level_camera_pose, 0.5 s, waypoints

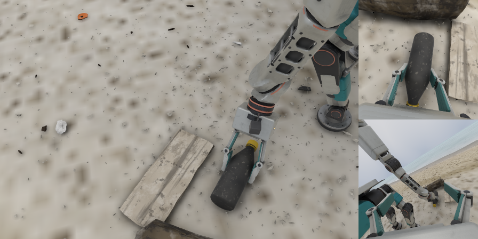R 155 412 879, -14 7 -99, -93 33 15, 144. L 101 832 450, -27 84 -46, -86 0 50, 65. Camera 864, -6 80 60, 100 7 0
R539603470486507401407533515144 L525708363473584454414500550065

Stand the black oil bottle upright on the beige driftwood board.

L525696363473584454413500550060
